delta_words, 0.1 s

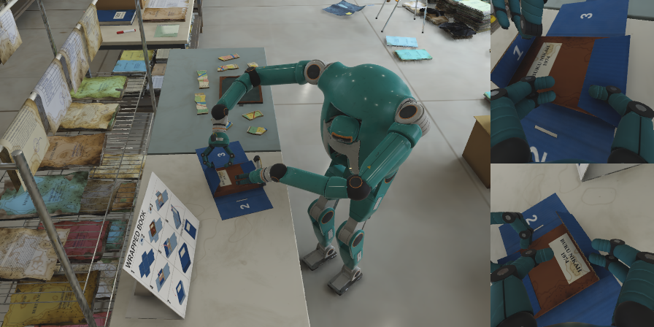R -122 1188 1395, -3 73 -68, -98 12 17, 51, tips 0 -35 132, 12 34 134, -12 31 134. L -8 1231 1370, -56 62 55, 81 26 53, 45, tips 0 31 130, 12 -31 130, -12 -31 131. Base. Camera 1277, 0 64 77, 100 1 0

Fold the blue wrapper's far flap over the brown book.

R right 20 down 13 away 13 tipnear 2 ccw 4 open 7t500497504i500503504m500507507 L down 7 away 1 tipnear 1 tipleft 1 open 2t500502501i500500500m500500500 B500500500
